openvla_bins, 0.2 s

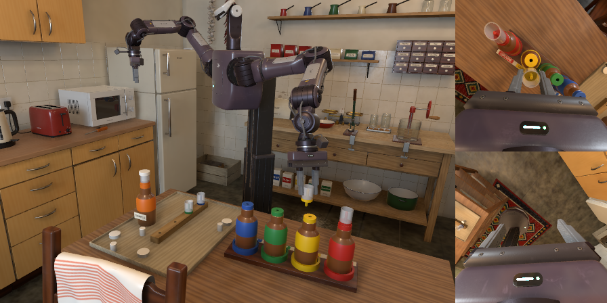R -498 -390 1738, -2 96 29, -33 -29 90, 110. L 244 119 972, 2 100 1, -99 2 -17, 33. Base. Camera 646, 3 -96 -29

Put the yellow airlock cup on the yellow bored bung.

128 128 128 128 128 128 255 129 130 126 128 128 128 57 128 128 128
